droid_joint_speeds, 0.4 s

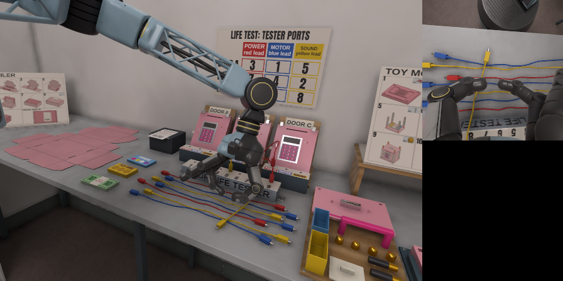R joints -73 84 -66 94 -109 -78 28, 578 318 51, -28 -17 -94, -72 69 9, 20, tips 0 -23 158, 30 125 157, 0 20 160, -30 124 157. Torso joints 590. Base. Camera 375 -188 402, 27 90 -34, 96 -27 5

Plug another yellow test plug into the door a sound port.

[0.22, 0.18, 0.02, -0.39, -0.37, -0.52, 0.37, 0.87, 0.000, 0.000, 0.000, 0.000, 0.000, 0.000, 0.000, 0.000, 0.000, 0.000, 0.000, 0.000, -0.010, 0.000, 0.000, 0.000]
